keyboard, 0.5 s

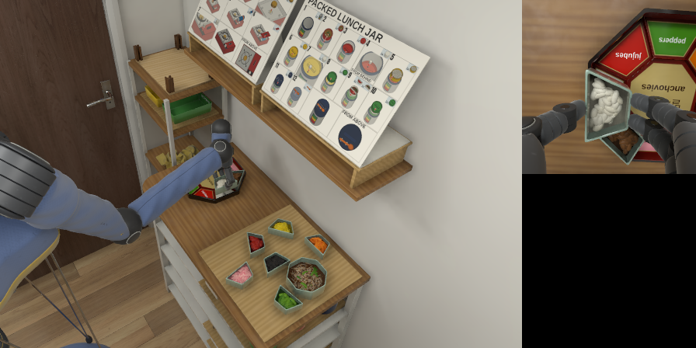R -103 1285 1310, 1 100 1, -52 0 85, 54, tips 0 -40 177, 15 36 178, -15 36 178. Base. Camera 1369, 3 69 72, 100 -4 0

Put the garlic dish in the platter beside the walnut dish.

> a1 f28 x15
